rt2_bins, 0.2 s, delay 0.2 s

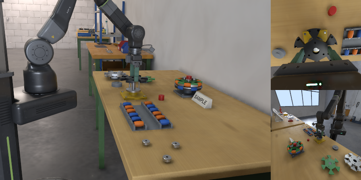R 422 -270 104, 0 0 -100, -64 -77 0, 80. Base. Camera -584 -1010 388, 78 56 -27, 59 -80 3

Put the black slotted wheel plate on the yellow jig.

0 128 128 124 128 129 129 90 128 128 128
